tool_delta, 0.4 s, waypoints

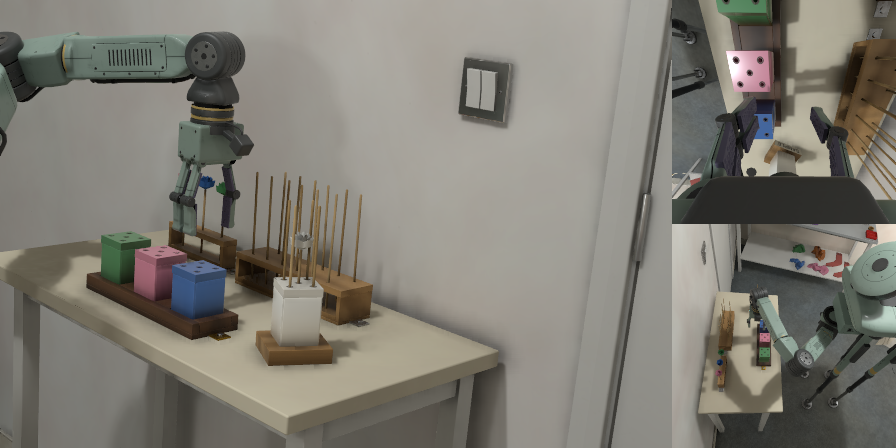R -164 376 1531, 0 100 0, 72 0 70, 68. Base. Camera 520, 2 23 97, 100 -8 0

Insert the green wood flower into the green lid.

R613612460500501500478 B500500500
